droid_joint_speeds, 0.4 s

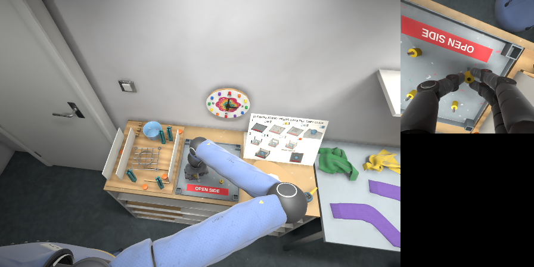R joints 89 64 -116 115 -62 -15 33, 617 -416 72, 8 2 -100, -26 97 0, 8, tips 0 -15 176, 15 15 178, -15 15 178. Torso joints 826. Base. Camera 131 -499 1312, 52 6 -85, 11 -99 0

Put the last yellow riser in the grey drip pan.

[-0.06, -0.04, -0.07, -0.06, 0.12, -0.04, -0.04, 1.00, 0.000, 0.000, 0.000, 0.000, 0.000, 0.000, 0.000, 0.000, 0.000, -0.001, 0.000, 0.000, 0.000]
